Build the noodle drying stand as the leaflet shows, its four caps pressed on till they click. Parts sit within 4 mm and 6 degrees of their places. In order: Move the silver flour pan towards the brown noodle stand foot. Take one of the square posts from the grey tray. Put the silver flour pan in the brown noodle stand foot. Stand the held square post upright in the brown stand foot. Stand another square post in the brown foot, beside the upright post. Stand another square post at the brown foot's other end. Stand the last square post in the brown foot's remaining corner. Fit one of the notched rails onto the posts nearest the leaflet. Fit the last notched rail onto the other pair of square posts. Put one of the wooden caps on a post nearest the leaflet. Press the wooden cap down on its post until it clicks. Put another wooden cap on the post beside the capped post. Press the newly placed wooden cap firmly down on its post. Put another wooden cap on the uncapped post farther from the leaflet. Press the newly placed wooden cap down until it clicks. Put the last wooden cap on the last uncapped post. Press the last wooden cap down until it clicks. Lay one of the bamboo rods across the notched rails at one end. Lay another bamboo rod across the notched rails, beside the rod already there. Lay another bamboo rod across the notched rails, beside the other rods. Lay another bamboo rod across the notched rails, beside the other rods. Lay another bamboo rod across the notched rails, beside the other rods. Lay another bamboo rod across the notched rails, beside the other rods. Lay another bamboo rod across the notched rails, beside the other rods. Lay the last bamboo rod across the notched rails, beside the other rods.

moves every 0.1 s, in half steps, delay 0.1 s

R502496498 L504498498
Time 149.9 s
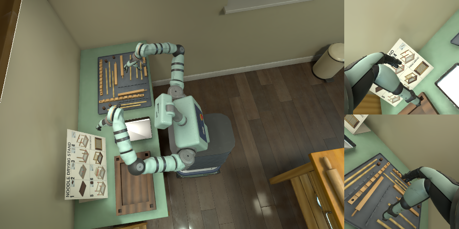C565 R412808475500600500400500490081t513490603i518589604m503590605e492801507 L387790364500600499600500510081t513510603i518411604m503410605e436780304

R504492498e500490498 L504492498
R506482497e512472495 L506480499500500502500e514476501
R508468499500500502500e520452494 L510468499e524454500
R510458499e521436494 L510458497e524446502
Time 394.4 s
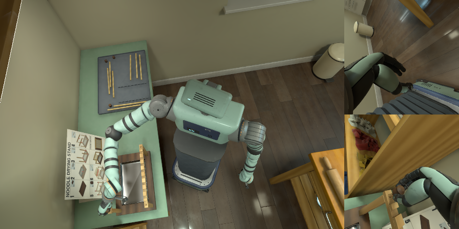C565 R393810253492599488433486427014t512527603i519554607m503554605e401777350 L603937319461591510420472447030t513482604i517439605m503440605e602825339

R502506502
R502506502
R500508502
R500510502
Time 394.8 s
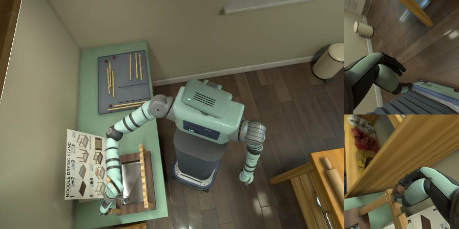C565 R393812253490599487434484427014t512527603i519554607m503554605e402779350 L603937320461591510420472447030t513482604i517439605m503440605e602825339

R500510502
R500508504
R502504504
hold
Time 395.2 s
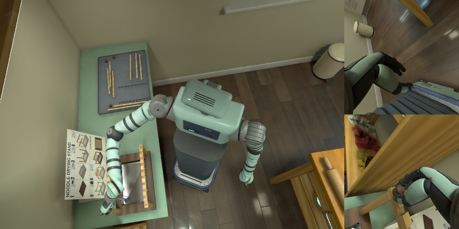C565 R393815253490599487434484427014t512527603i519554607m503554605e402780350 L603937319461591510420472447030t513482604i517439605m503440605e602825339

hold
hold
Rt500499501i499494499
R500498500t500499500i500499500
Ri500501500m500501500
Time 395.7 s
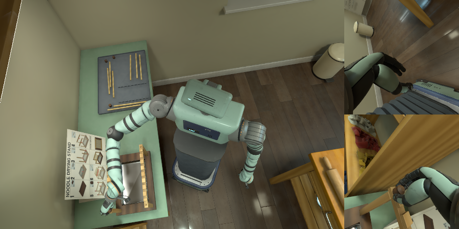C565 R394815253490599487434484427014t512527603i519555607m503554605e402780350 L603937320461591510420472447030t513482604i517439605m503440605e602825339

R500498502t500499500i500502500m500502500
Rt500498500i500502500m500503500
R500496502t500497500i500503499m500504500
R500486502t500495500i500503499
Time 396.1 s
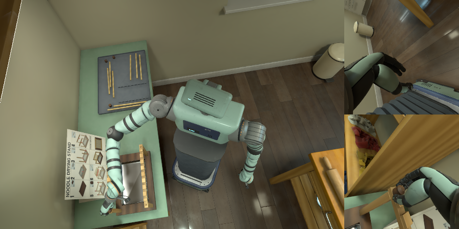C565 R393815253490599487434484427018t512526603i519557607m503556605e402780350 L603937320461591510420472447030t513482604i517439605m503440605e602825339

R500474500502500498500
R500468498515500488500i500503500
R498468496526500481500t501499501i499501500
R500478496519500486500t501499501i499500499
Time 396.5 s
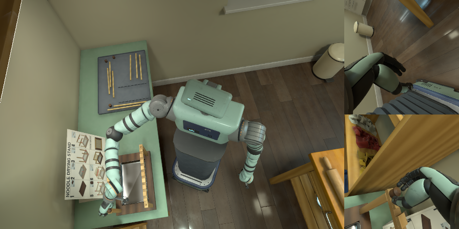C565 R393811253494600492433490426025t512522603i519560606m503559605e402777348 L603936320461591510420472447030t513482604i517439605m503440605e602825339

Ri499499499
Ri500499500
Ri500499500
hold
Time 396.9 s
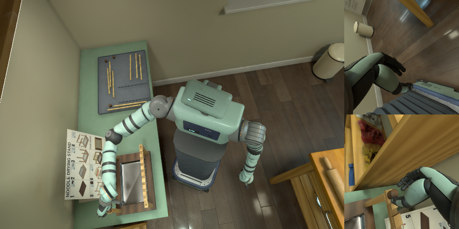C565 R393809253501600500433501426026t512521604i518560605m503559605e402775344 L603937319461591510420472447030t513482604i517439605m503440605e602825339

hold
R504496500t500504500i500495500m500495500
R504494500i500495500
R502494502t500504500i500495500m500495500
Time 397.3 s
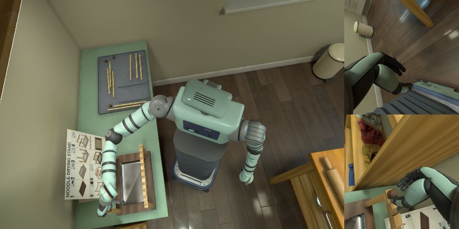C565 R393809253501600500433500426024t512521604i518558605m503558605e403775344 L603937320461591510420472447030t513482604i517439605m503440605e602825339

Rt500504500i500494500m500494500
Ri500495500m500495500
R502498502t500504500i500494500m500494500
Rt500504500i500494500m500494500
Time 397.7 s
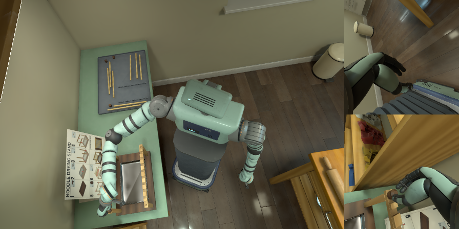C565 R393808253500600500433500426012t513526604i518551606m503551606e402774344 L603936320461591510420472447030t513482604i517439605m503440605e602825339

R502498502t500504500i500494500m500494500
R500498502t500504500i500494499m500494499
R500500502t500504500
R502502504t500504500i500497500
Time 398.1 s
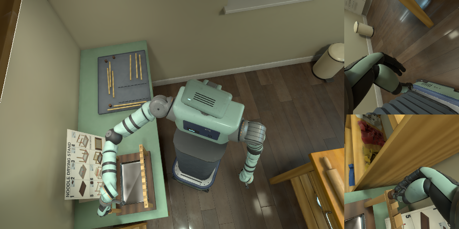C565 R393809253500600500433500426001t513530604i518544606m503544606e403775344 L603937319461591510420472447030t513482604i517439605m503440605e602825339

R502504504t500504500
R500510502t500505500
R500518502t501510496i499494498m501497499
R500524502t502514495i499492497m501496499
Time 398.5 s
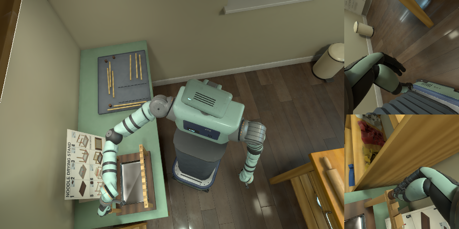C565 R394810253500600500433500426000t512533605i518541605m503541604e403775344 L604937320461591510420472447030t513482604i517439605m503440605e602825339

R498528502t504529485i498483491m501492496
R498528502t507539474i497476484m501488493
R496528500t507537477i497478486m500489494
Rt506532481i498481488m500492495
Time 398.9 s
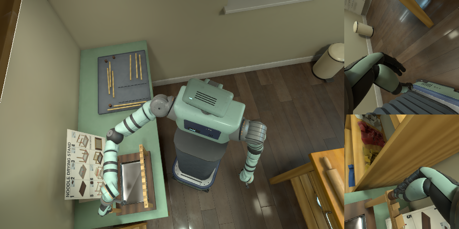C565 R394810253500600499433499426000t512535604i517539604m504538603e403776344 L604937320461591510420471447030t513482604i517439605m503440605e602825339

Rt505526486i498486492m500494497
Rt505521490i498490495m500496498
Rt504516493i499493497m500497499
R496524502t503513494i499495497m500498499
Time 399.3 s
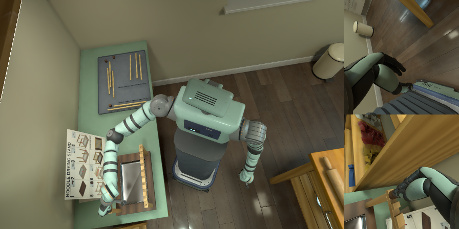C565 R394810253500600499433499426000t511537604i518536603m504538603e403776344 L604937320461591510420471447030t513482604i517439605m503440605e602825339

R496506500t503506497i500501500m500504501
R494488501t502492500i501514502m500511501
R496486500t502484501i500521502m499519502
R500488500t501483501i501517501
